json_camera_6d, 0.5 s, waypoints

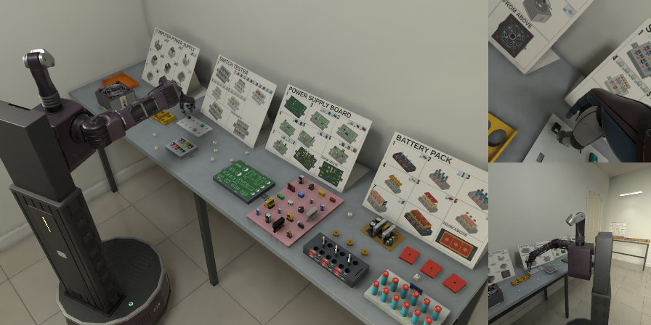R -273 -249 2157, 6 77 63, 73 -47 50, 14, tips 13 21 104, 13 58 106, 6 37 62, -8 34 55, -18 33 51. Base. Camera 1210, -6 -77 -64
{"arm": {"position": [-0.273, -0.249, 2.157], "rotation": [-0.678, -0.435, 0.592, 0.732, -0.465, 0.497], "gripper": 0.014, "thumb": [0.013, 0.021, 0.104], "index": [0.013, 0.058, 0.106], "middle": [0.006, 0.037, 0.062], "ring": [-0.008, 0.034, 0.055], "little": [-0.018, 0.033, 0.051]}, "base": [0.000, 0.000, 0.000]}

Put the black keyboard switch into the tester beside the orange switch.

{"arm": {"position": [-0.272, -0.230, 2.174], "rotation": [-0.678, -0.435, 0.592, 0.732, -0.465, 0.497], "gripper": 0.014, "thumb": [0.013, 0.021, 0.104], "index": [0.013, 0.058, 0.106], "middle": [0.006, 0.037, 0.062], "ring": [-0.008, 0.034, 0.055], "little": [-0.018, 0.033, 0.051]}, "base": [0.000, 0.000, 0.000]}
